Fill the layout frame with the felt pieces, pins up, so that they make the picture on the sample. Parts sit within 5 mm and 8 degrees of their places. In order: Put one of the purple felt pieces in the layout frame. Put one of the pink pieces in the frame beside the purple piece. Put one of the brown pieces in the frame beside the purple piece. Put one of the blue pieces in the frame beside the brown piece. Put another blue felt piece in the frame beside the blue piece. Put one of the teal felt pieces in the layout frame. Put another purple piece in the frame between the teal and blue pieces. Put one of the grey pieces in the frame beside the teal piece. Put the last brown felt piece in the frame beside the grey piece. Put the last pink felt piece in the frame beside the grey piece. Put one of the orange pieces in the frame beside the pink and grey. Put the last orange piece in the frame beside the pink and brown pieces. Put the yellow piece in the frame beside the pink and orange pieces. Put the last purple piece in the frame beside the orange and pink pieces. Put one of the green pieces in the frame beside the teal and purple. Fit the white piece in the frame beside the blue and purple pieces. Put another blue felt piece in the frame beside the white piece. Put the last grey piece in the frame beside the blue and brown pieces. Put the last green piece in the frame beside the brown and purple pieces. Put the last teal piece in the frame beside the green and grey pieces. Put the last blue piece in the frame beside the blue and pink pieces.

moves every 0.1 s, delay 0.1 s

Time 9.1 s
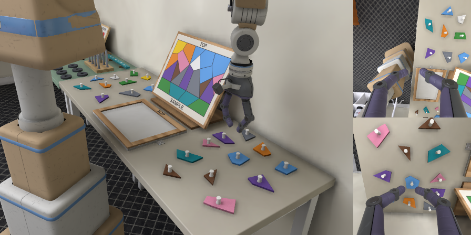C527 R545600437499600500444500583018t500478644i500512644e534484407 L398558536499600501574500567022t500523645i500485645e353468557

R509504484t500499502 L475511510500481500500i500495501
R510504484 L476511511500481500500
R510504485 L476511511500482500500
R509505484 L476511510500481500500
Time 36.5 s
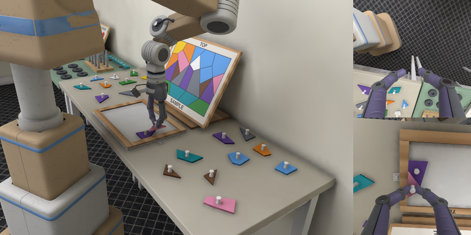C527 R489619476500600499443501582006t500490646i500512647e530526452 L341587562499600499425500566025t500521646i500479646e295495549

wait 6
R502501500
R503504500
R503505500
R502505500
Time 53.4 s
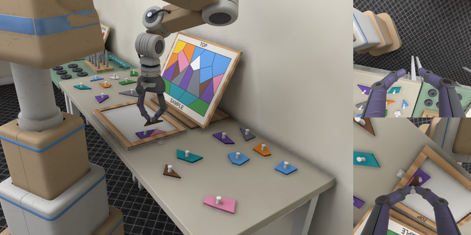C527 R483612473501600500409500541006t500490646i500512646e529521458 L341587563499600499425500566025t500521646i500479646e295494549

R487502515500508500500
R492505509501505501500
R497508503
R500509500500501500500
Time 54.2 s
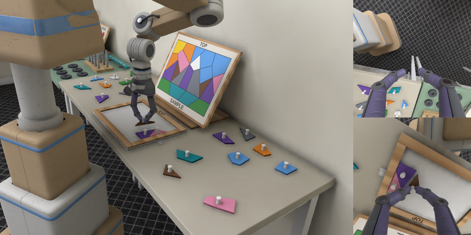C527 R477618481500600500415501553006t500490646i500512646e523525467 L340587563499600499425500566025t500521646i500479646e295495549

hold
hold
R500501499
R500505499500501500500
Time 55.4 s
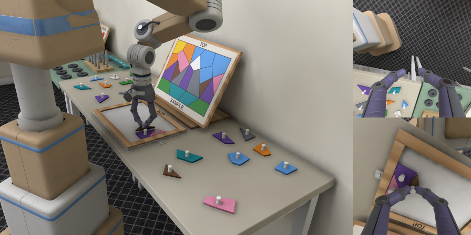C527 R477622481501600500416501554006t500490646i500512646e522528466 L340587562499600499425500566025t500521646i500479646e295495549

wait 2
R501499498
hold
R501499498
hold
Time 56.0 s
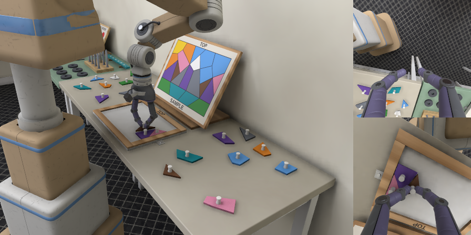C527 R478623481501600500416501554006t500490646i500512646e522528466 L340587562499600499425500566025t500521646i500479646e295495549

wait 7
R500500500
R500501500
R500502500
R500502499
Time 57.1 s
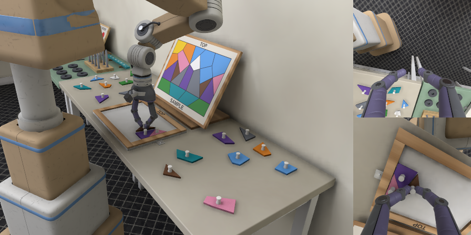C527 R478623481501600500416501554006t500490646i500512646e522528466 L340587563499600499425500566025t500521646i500479646e295495549

R500502498
R500502498
hold
R501501499
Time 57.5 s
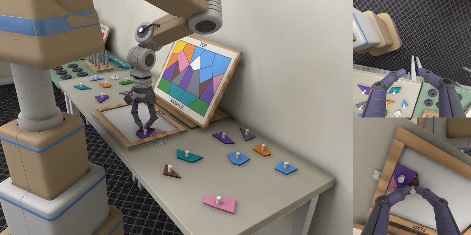C527 R477624481501600500416501554006t500490646i500512646e522529465 L340587562499600499425500566025t500521646i500479646e295495549

hold
hold
hold
R501500498500501500500
hold
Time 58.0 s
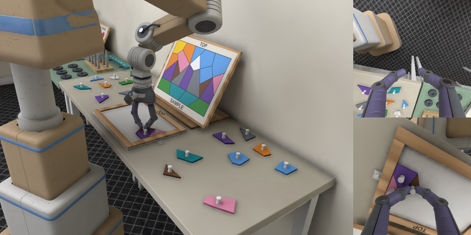C527 R478624481500600500416500554005t500490646i500512646e522529465 L340587563499600499425500566025t500521646i500479646e295495549

R501500498500501500500
R500500497
hold
hold
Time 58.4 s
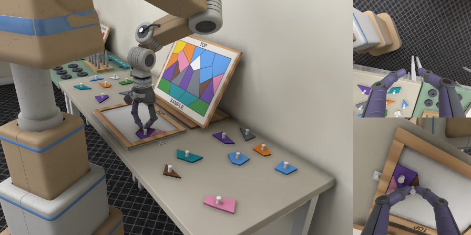C527 R477624481500600500417500555005t500490646i500512646e522529465 L340588563499600499425500566025t500521646i500479646e295495549

hold
Rt500501500i500497499
Rt500501500i500499500
Rt500498500i500502500
Rt500495500i500504500
Rt500490500i500508500
Rt500489500i500509500
R501500499t500491501i500509501
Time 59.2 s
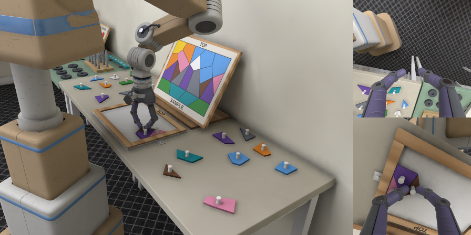C527 R477624480500600500417501555016t500484645i500516646e522529465 L340587562499600499425500566025t500521646i500479646e295495549

Rt500494501i500507501
hold
Ri500501501
Ri500497500
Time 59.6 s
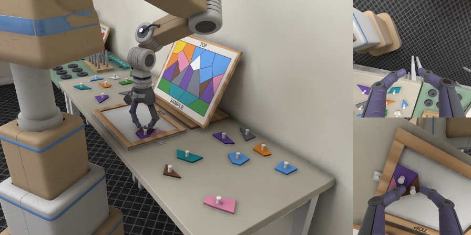C527 R478624480501600500417501555029t500478646i500524647e522529465 L340587563499600499425500566025t500521646i500479646e295495549

Rt500498501i500496500
hold
Rt500499501i500498500
R500497499
R500492499t500499501
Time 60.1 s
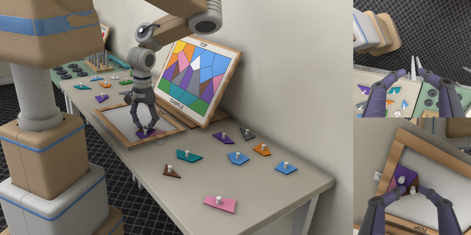C527 R478624480501600500417501555026t500478646i500520647e522529465 L340587562499600499425500566025t500521646i500479646e295495549

R501485498t500501500
R504479497t500502500
R514479492500499500500
R529485485500498500500t500502500e522480475
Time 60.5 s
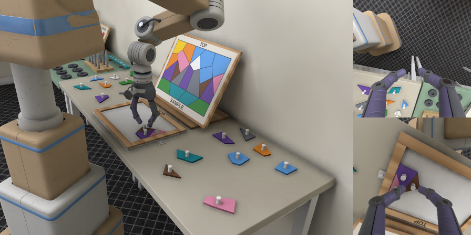C527 R478619480500600500417500555025t500478647i500520647e524526465 L340587563499600499425500566025t500521646i500479646e295495549

R540489480500498500500
R546491476500498500500
R549492474500497500500
R550493474500497500500
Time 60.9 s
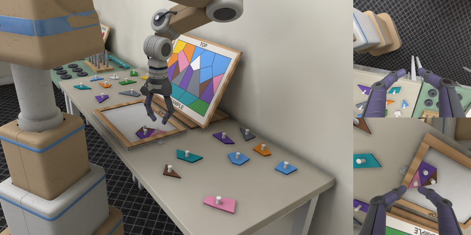C527 R493614473500600500415500553023t500480647i500520647e534518449 L341587562499600499425500567025t500521646i500479646e295495549

R549494475500497500500
R550496476500497500500
R550497477500497500500
R548498477500497500500
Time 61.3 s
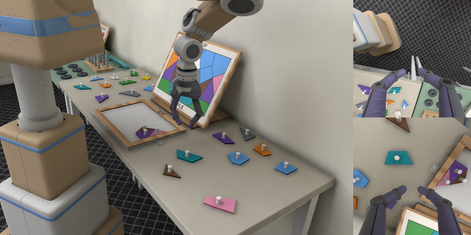C527 R515612463500600500413500549023t500480647i500520647e539510425 L341587562499600499425500566025t500521646i500479646e295495549

R547499476500497500500
R547500475500497499500
R547500475500497499500
R547500477500497499500
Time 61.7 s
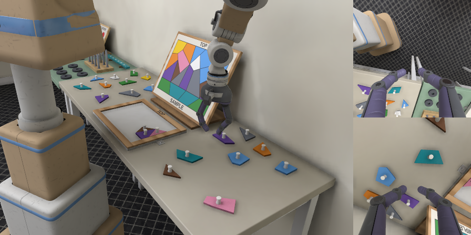C527 R535612453500600500411500545023t500480647i500520647e537506411 L341587562499600499425500566025t500521646i500479646e295495549

R546500477500497500500
R547500477499497500500
R547499478500497499500
R549499478500497499500
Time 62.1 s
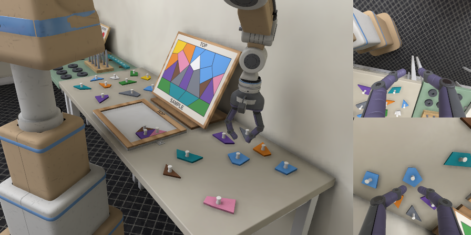C527 R555612444499600500409499542023t500480647i500520647e536505408 L341587562499600499425500566025t500521646i500479646e295495549

R547499479500497499500e505504519
R544501481
R538503484499498498500
R526506487
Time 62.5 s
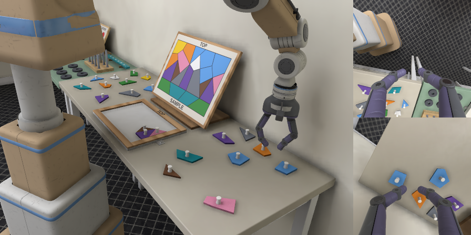C527 R576613435499600500407499538023t500480647i500520647e538507415 L341587562499600499425500566025t500521646i500479646e295495549

R515509491499499499500
R505512495
R500512497500500499500
R499510499
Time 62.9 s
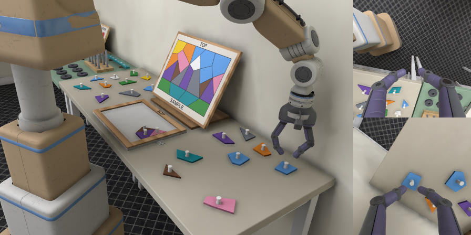C527 R584617431499600499407499536023t500480647i500520647e538514424 L341587562499600499425500566025t500521646i500479646e295495549

R499507499
R500504500
R500502500
R499500500
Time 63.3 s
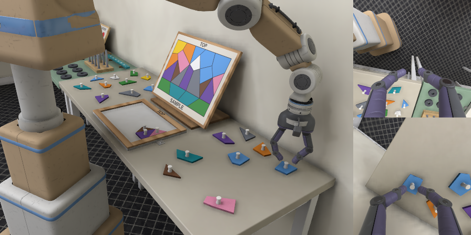C527 R584621431499600500407500536023t500480647i500520647e537518426 L341587562499600499425500566025t500521646i500479646e295495549

hold
hold
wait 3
R498498500
hold
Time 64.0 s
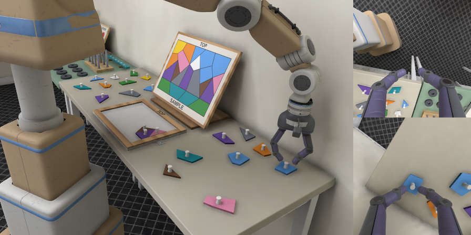C527 R584621431500600499407500536023t500480647i500520647e537518426 L341587562499600499425500566025t500521646i500479646e295495549

R498497500
hold
hold
R498502500
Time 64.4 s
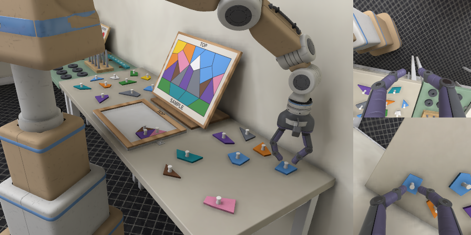C527 R584621431500600499407500536023t500480647i500520647e537518426 L341587562499600499425500566025t500521646i500479646e295495549

R498505500
R499506500
R499505500
R499505499
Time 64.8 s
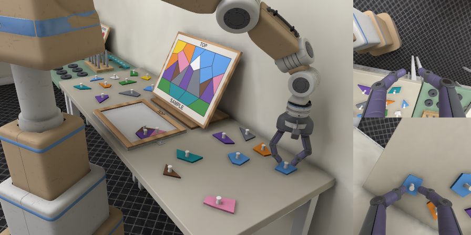C527 R584623432500600500407500536023t500480647i500520647e536520427 L341587562499600499425500566025t500521646i500479646e295495549

R499504499
R500502499
R500500500
hold
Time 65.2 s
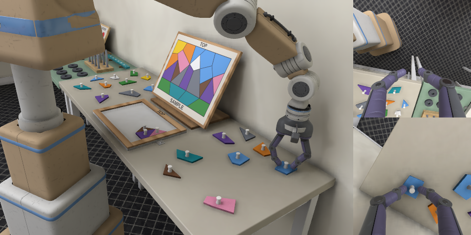C527 R584626432500600500407500536023t500480647i500520647e535523429 L341587562499600499425500566025t500521646i500479646e295495549

hold
Rt500506500i500494500
hold
Rt500506500i500494500
Rt500506500i500494500
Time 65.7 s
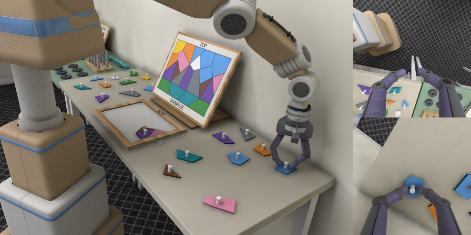C527 R584626432500600499407500536013t500485647i500515647e535523429 L341587562499600499425500566025t500521646i500479646e295495549

Rt500506500i500494500
Ri500497500
Rt500504498i500494497
R498499499
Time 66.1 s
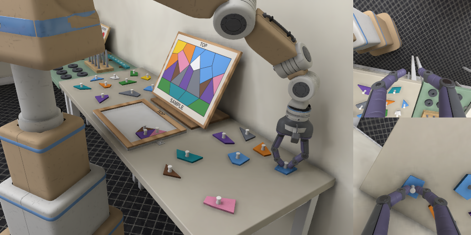C527 R584626432500600499407500536007t500489647i500513648e535523429 L341587562499600499425500566025t500521646i500479646e295495549

hold
hold
hold
R499492500
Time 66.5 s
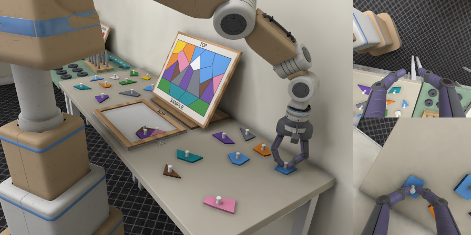C527 R584626432500600499407500536006t500489646i500512647e535523429 L341587562499600499425500566025t500521646i500479646e295495549

R499486500
R498480501
R496477501500498500500
R486480507500492500500
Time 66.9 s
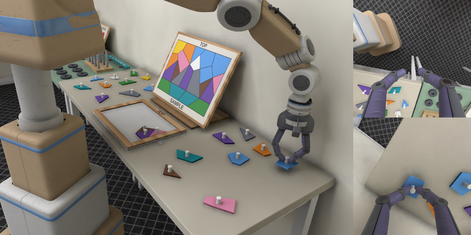C527 R584621432500600500407500536006t500489646i500512647e537518426 L341587562499600499425500566025t500521646i500479646e295495549

R475484513500486500500
R468488517500482500500
R466490518500481501500
R466492518500481501500
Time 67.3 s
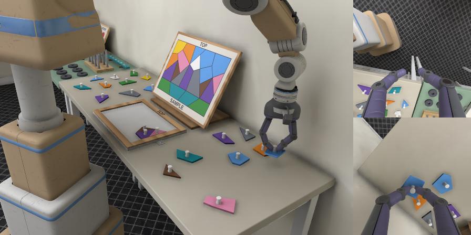C527 R574615438501600499401501516006t500489646i500512647e538508416 L341587562499600499425500566025t500521646i500479646e295495549

R465493518500481501500
R466493518500482501500
R467494519501481501500
R467496518500481501500
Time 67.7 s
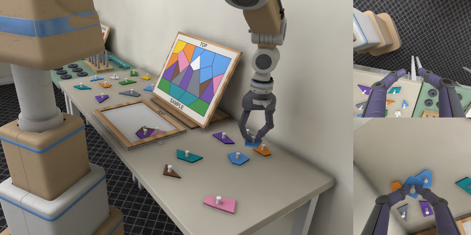C527 R560612445501600499401501488006t500489646i500512647e537505412 L341587562499600499425500566025t500521646i500479646e295495549

R467497518500482501500
R467498517500482501500
R467499517500481501500e503499511
R467499517500481500500
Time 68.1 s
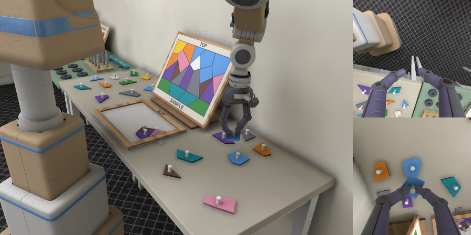C527 R546612453500600499408500462006t500489646i500512647e537505413 L341587562499600499425500566025t500521646i500479646e295495549

R467498518501481500500
R467498518500481501500
R469498518500482501500
R468499518500482501500
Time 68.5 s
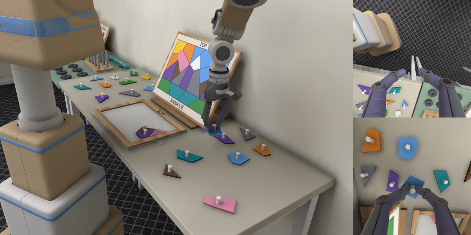C527 R532611461500600499422500437006t500489646i500512647e538506419 L341587562499600499425500566025t500521646i500479646e295495549

R468499519500481501500
R467499520500481500500
R467499520500482500500
R466500518501481500500e497504535
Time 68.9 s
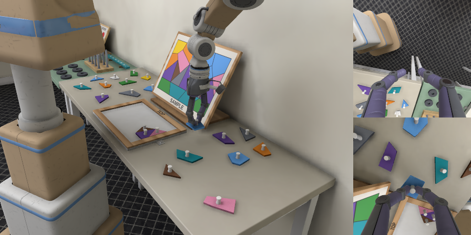C527 R519612469500600499442499419006t500489646i500512647e539508429 L341587562499600499425500566025t500521646i500479646e295495549

R466501516500481501500
R468500516500482501500
R467499518500482500500
R466500518500481500500
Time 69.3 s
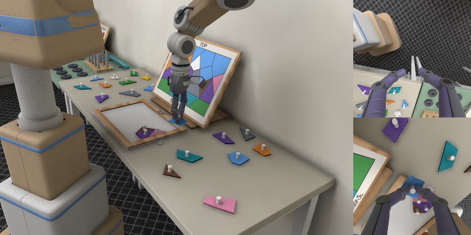C527 R505612476500600499466499406006t500489646i500512647e537510444 L341587562499600499425500566025t500521646i500479646e295495549

R466501517500481500500
R467502516501482500500
R468503516501483501500
R473503514500485501500
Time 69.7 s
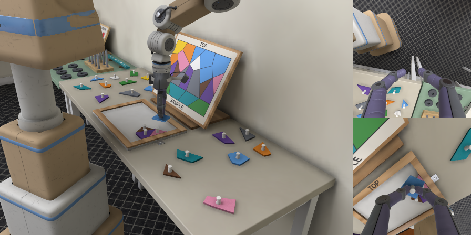C527 R490613484500600500493500400006t500489646i500512647e531514460 L341587563499600499425500566025t500521646i500479646e295495549

R480502512500488500500
R487503508500492500500
R493506504500496500500
R497507501501498500500
